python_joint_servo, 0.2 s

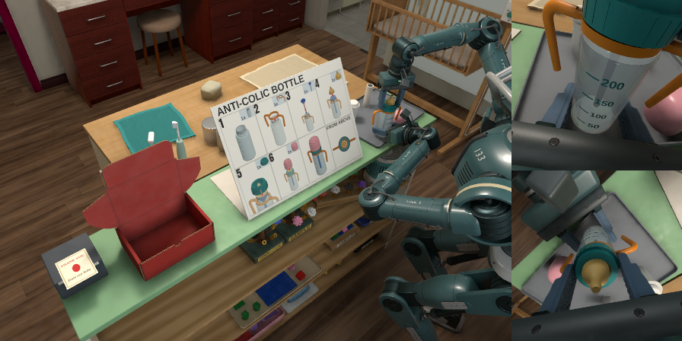R joints 137 35 -119 99 -54 87 100, 431 -164 133, 1 0 -100, 73 68 0, 54. L joints 63 -1 -81 111 2 -87 -110, 434 -166 28, 82 -42 -38, -46 -89 1, 52. Torso joints 245. Base. Camera 210 1079 928, 38 -62 -69, -85 -53 0
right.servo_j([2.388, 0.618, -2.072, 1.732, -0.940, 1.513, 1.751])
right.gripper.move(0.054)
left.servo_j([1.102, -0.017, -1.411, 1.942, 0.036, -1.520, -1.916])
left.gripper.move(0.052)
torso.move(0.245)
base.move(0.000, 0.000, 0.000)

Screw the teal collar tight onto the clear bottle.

right.servo_j([2.428, 0.592, -2.134, 1.732, -0.904, 1.476, 2.016])
right.gripper.move(0.052)
left.servo_j([1.102, -0.026, -1.413, 1.934, 0.031, -1.536, -1.913])
left.gripper.move(0.042)
